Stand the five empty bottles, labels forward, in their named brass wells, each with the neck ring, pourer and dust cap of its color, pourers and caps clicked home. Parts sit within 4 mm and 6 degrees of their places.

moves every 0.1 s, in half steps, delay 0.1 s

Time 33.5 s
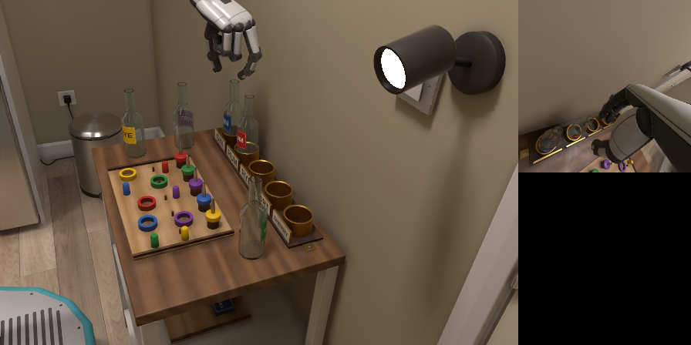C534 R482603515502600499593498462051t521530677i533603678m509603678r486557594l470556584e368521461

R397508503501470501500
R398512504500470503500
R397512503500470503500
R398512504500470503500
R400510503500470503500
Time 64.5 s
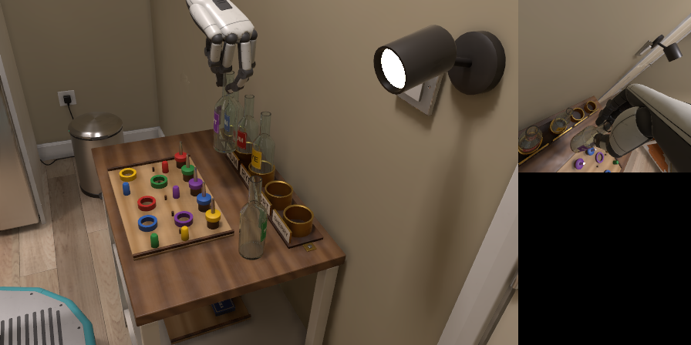C534 R494597478499600499580500439016t521543677i534579678m509580678r486560580l469560572e371520452

R593488464501464496500
R593494466501466496500
R582516470501472496500
R566538476501478496500
R543556485503484497500
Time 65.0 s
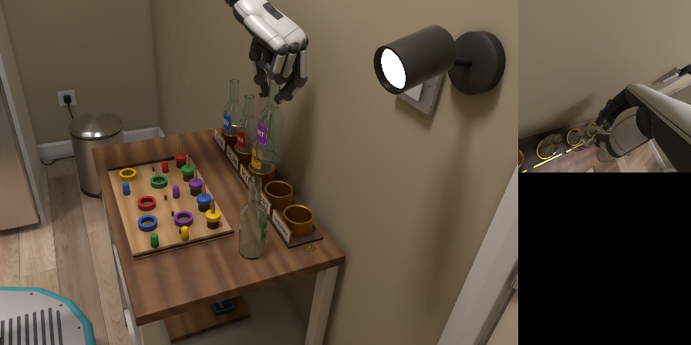C534 R517600470500600498594500465016t521543677i534579678m509580678r486560580l469560572e385528449

R524562492503490497500
R508556497
R501542499501500496500
R499522501
hold
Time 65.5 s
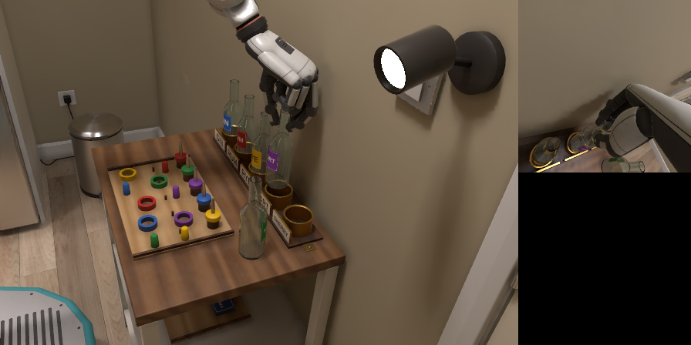C534 R520613469501600499595499469016t521543677i534579678m509580678r486560580l469560572e388530448

hold
hold
hold
hold
hold
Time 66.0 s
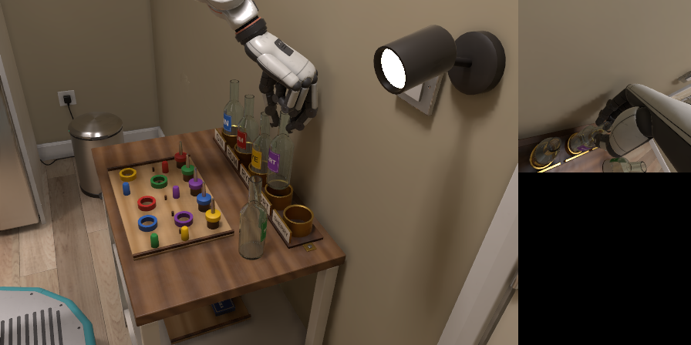C534 R520613469502600499595498469016t521543677i534579678m509580678r486560580l469560572e388530448

R497496500
hold
hold
hold
R501500499
R504504496500502500500
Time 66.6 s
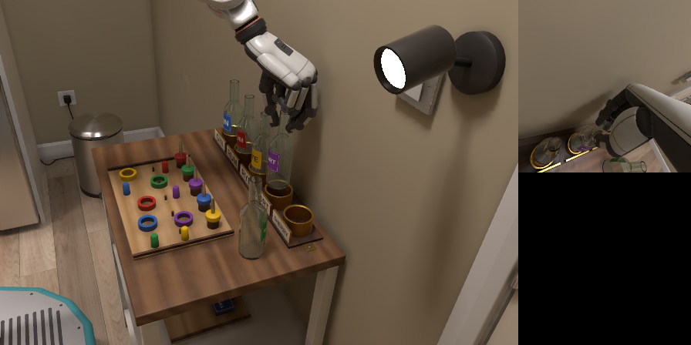C534 R520613469502600499595498469016t521543677i534579678m509580678r486560580l469560572e388530448

R503506494
R501506496500502500500
R500502497
hold
R499496499
